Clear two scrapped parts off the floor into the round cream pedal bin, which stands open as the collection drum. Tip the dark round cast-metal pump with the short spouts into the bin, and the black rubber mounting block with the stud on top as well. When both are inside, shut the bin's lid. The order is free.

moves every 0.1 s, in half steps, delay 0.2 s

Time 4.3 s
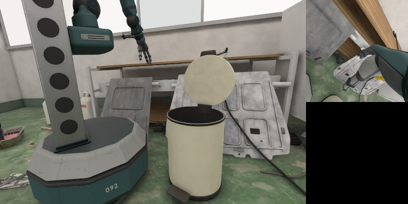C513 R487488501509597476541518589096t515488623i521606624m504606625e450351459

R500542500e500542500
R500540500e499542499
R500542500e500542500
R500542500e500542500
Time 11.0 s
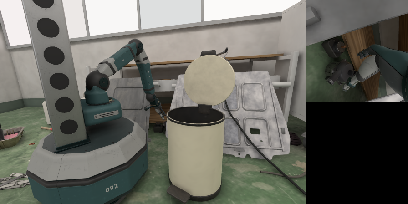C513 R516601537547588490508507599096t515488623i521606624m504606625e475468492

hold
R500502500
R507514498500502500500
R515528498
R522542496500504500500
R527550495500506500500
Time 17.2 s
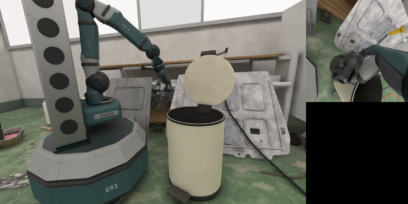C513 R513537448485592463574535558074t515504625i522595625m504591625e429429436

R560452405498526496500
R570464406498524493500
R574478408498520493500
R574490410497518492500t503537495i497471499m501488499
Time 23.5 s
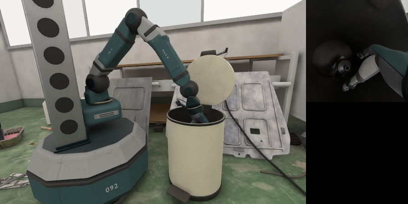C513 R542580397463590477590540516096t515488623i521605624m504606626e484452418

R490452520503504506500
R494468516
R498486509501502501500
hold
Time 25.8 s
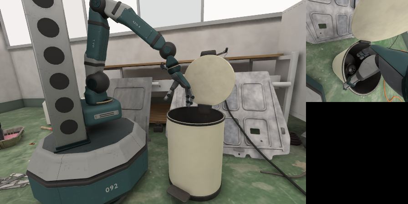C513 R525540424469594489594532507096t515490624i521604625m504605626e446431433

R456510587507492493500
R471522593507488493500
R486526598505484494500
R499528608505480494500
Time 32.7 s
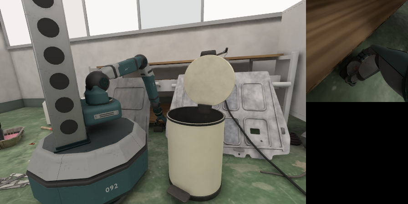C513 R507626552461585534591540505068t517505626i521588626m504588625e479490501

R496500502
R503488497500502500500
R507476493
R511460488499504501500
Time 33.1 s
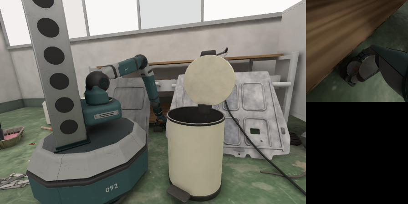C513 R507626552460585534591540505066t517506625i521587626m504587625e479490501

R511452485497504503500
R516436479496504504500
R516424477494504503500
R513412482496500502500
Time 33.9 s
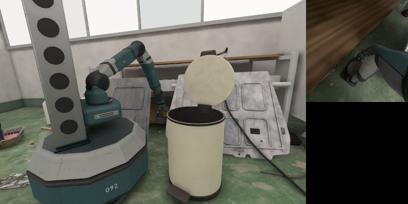C513 R512603545460586532591542501064t514508625i521586626m504586625e477470491

R496388507512482481500
R497390492513486480500
R498394476513490480500
R501404457513494480500
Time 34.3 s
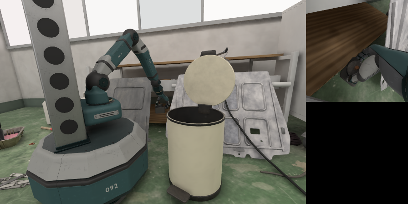C513 R513577547467588534594529514064t515507625i521586626m504586625e469455483

R505416442512500481500
R508428426512508484500
R509438413511514488500
R510450403508520494500
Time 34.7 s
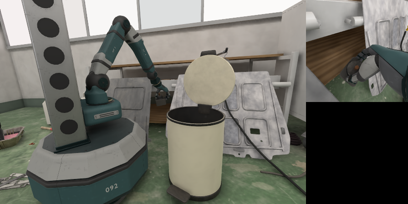C513 R514559537480589542597514519064t515507625i521586626m504586625e460442469

R511460399507524498500
R511466396504526501500
R511470393503528506500
R512474392500532511500
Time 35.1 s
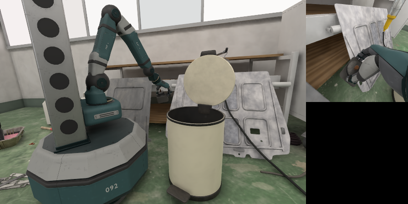C513 R516550520490587549599508507064t515507625i521586626m504586625e451434455

R512474392498532514500
R511476393496532516500
R508480396497534519500
R507484401498534520500
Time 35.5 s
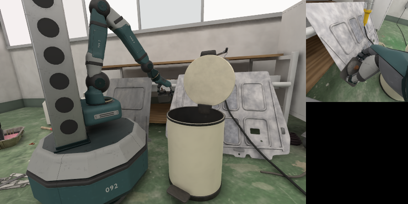C513 R518544496496586552597515483064t515507625i521586626m504586625e442430444

R506484402498534520500
R506486405499534518500
R506488405499534518500
R510490406501536517500t504528498m500488498
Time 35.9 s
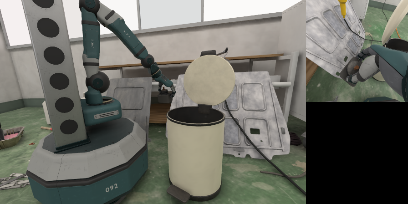C513 R518541476497586552587527460064t515507625i521586626m504586625e433429438

R516488403501536514500
R521482400500536511500
R527476397500536511500
R532468394500534508500
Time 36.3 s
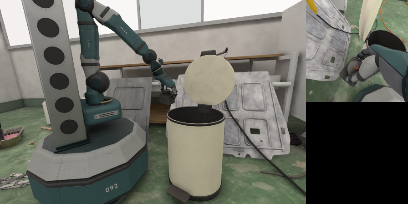C513 R520539460501585553573536442064t516507625i521586626m504586625e429429436

R535466394502532507500
R542470395502530507500
R549478399500526508500
R555488401500524511500
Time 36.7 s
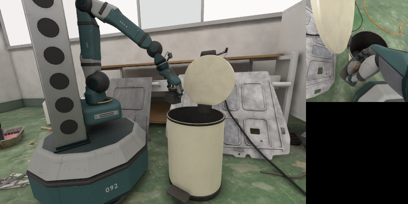C513 R526533440508585552555540427064t516507625i521586626m504586625e430429436

R555498407502522513500
R552502417503518511500
R544502429502514510500
R534502442502512507500
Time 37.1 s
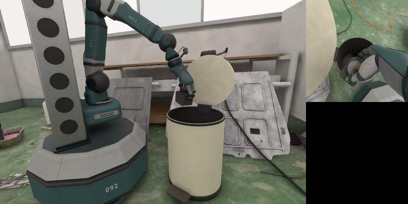C513 R538531418511585552536545418064t516507625i521586626m504586625e442430433

R525502455503508506500t501528498
R515498475500504503500
R504498490
hold
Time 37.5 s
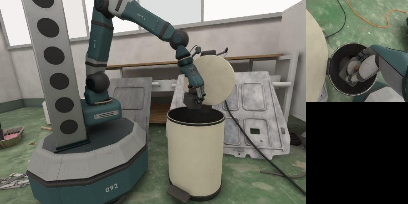C513 R545532407510585552528548417064t516507626i521586626m504586625e453433428

hold
hold
hold
R500496503
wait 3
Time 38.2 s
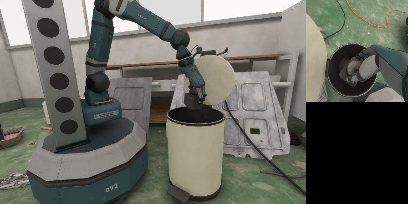C513 R545532407511585552528548417064t515507626i521586626m504586625e454433428

R506512503500498497500
R510532504497494494500
R514550505495490490500
R519560506494488489500
R521578506492488488500
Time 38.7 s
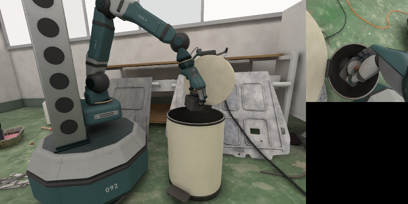C513 R546536407511585551531546417064t515507626i521586626m504586625e455433428

R524590506492488488500
R521598506492488488500
R520600508494488489500
R517604508495490493500
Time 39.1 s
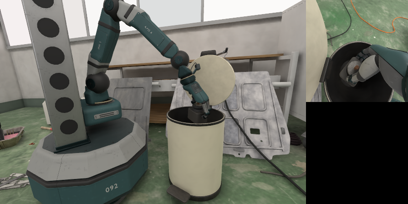C513 R550549408514586548540540418064t515507626i521586626m504586625e465437425

R516604509496490496500
R513604507496490499500
R510604507497492500500
R507602504
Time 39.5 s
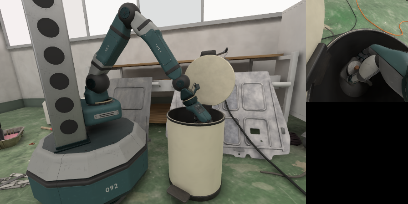C513 R555574410515588545550533420064t515507626i521586626m504586625e480447422

R504598504500498500500
R503586503500498500500
R501574501500498500500
R500558500
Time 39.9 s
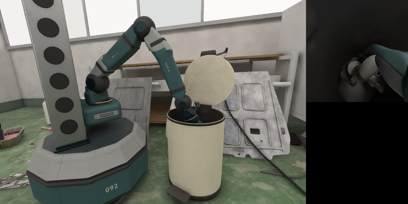C513 R556594411513588545553532422064t515507626i521586626m504586625e494462419

R500544500
R500534500500500500500
R499528499
R499514499
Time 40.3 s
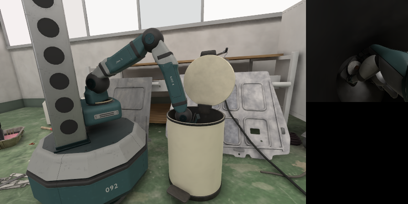C513 R556610412512589545554532422064t515507626i521586626m504586625e501473417

hold
hold
R500496500
R500500500t503521499i499482498m500490498
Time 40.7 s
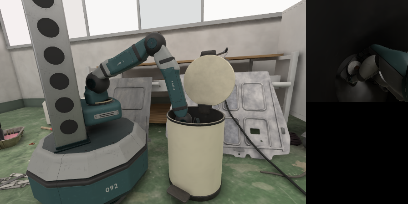C513 R556614411512589545554532422064t515507626i521586626m504586625e503477416

Rt501507500i500494500m500497500
R499496501t500499500i500501500m500501500
Rt500497500i500503500m500503500
Rt500496500i500504500m500504500
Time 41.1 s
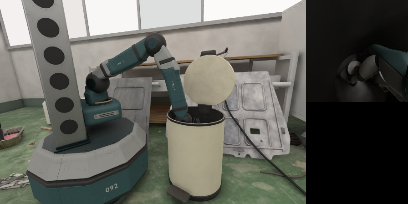C513 R556615411512589545554532422065t515507625i521587626m504586625e503477416

hold
hold
Rt500499500i500503500m500505500
R499496501t500498500i500503500
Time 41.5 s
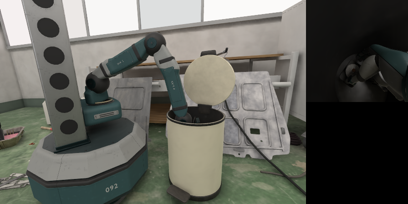C513 R556614411512589545554532422072t515503625i521591626m504590625e503476416

R499484501t500497499i500503500
R500468500t500497499
R497452497500502500500
R493438496500504500500
R486424492503508500500
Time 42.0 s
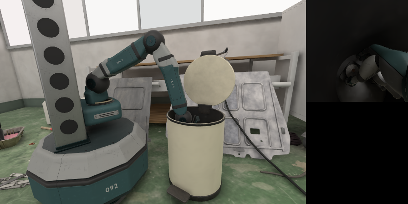C513 R556612412512589545554532422079t515501625i521594626m504595625e502474417

R481412488503510500500
R475406483504514501500
R471404481506516503500
R470404483507518504500
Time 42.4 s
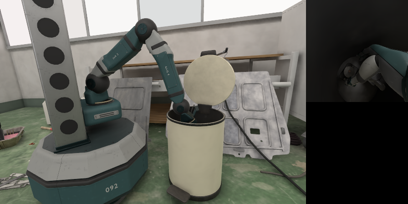C513 R554598410514588545551533420081t515499624i521595626m504595625e493461418

R474402484509518505500
R478400485507518507500
R481398488509518508500
R483398489510518509500
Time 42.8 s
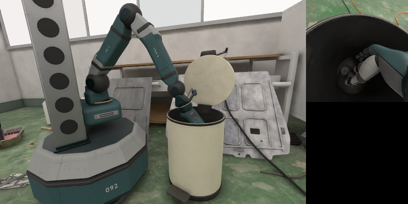C513 R547575406519586547539538416081t515499624i521595626m504595625e478446420

R483400489510520509500
R483402489510522509500
R484406491509520511500
R487418491509518511500
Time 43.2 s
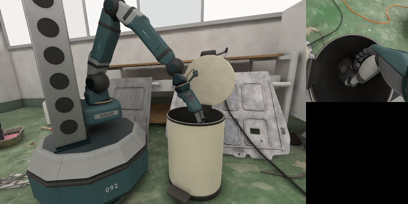C513 R543554404521584550524545414081t515499624i521595626m504595625e462436424

R488430492507516510500
R493446493506512508500
R496458496504510504500
R497478497
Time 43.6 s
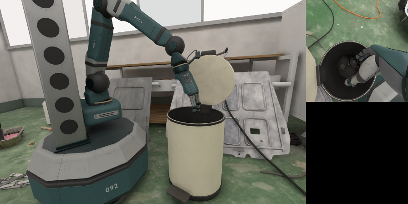C513 R540538402523582552511551415081t515499624i521595626m504595625e452432427

R500490500501502501500
hold
hold
hold
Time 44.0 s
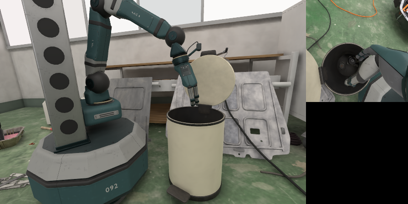C513 R539530401524582553504553416081t515499624i521595626m504595625e450432428

hold
hold
R499502499
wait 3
R506484505501502501500t500512500i500490500m500488500
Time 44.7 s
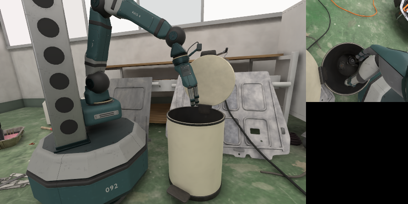C513 R539530401523582553504554416081t515499624i521595626m504595625e450432428

R512468511504506504500
R519452515506508505500t500511500i500490500m500488500
R523442519506510508500t500509500i500490500m500495500
R529428527507514510500t500503500i500497500m500495500
R534418531508516512500t500502500i500496500m500496500
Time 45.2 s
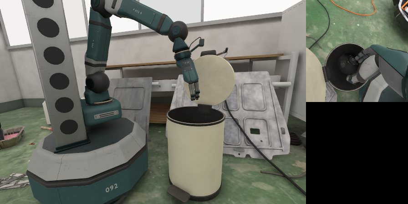C513 R542525403523581554499556417059t515510625i521585626m504583626e450432428

R537410534508516512500t500501500i500497500m500499500
R537408537506516514500t501512499i500490499m500496499
R537408539506518514500t500504499i500496499m500497499
R539410541505518515500t500499500i500502500m500499500
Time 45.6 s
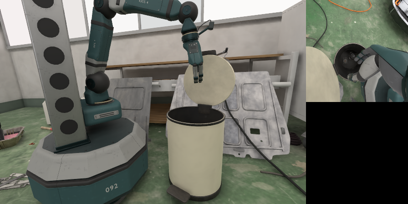C513 R548508409523580556486560421049t515514625i521578626m504578626e453433429

R539412544504518517500
R537418542504518517500
R536430541502516515500
R534444540501514514500
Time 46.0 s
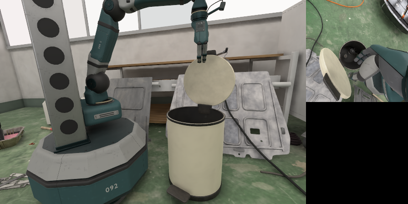C513 R556488418521580556469560426044t515517624i521577626m504577625e463436429

R530464536499514513500
R525482531499512513500
R524504527499508510500
R522524523499506507500
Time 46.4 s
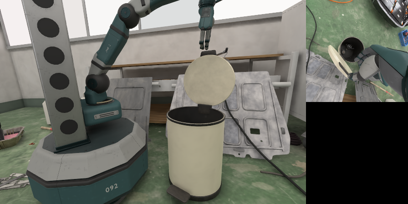C513 R563476426519582554455556431046t515516624i521577626m504577625e478444430

R515538516499504504500
R510548509499504504500
R504546504
R503540503
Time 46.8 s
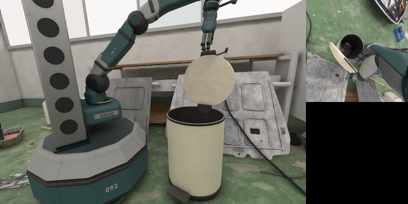C513 R567480431517584552448553433046t515516624i521577626m504577625e486450432

R500532500500500500500
R500528500
R499516499
hold
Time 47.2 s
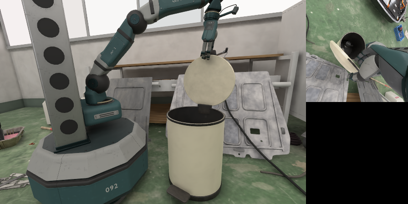C513 R568489432516584552446552433046t515516624i521577626m504577625e484449432

hold
hold
R488500489500504497500
R475500477498508493500
R465498465498510490500
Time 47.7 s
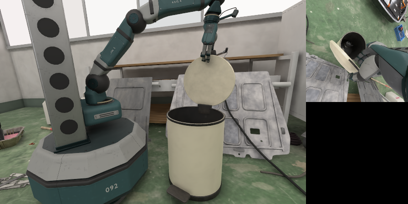C513 R567491432516584552446552433046t515516624i521577626m504577625e484449432

R457500455500512489500
R447502446498514487500
R439506439498516487500
R435512435497518489500t500501500
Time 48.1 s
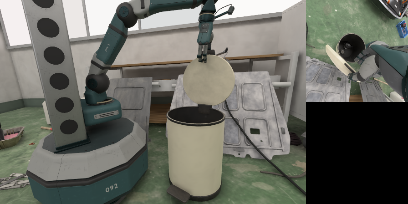C513 R561491425525583550445555437046t515516624i521577626m504577625e472441431

R435518435498520490500
R435524435497522489500
R436532436497524489500
R438540440495528487500
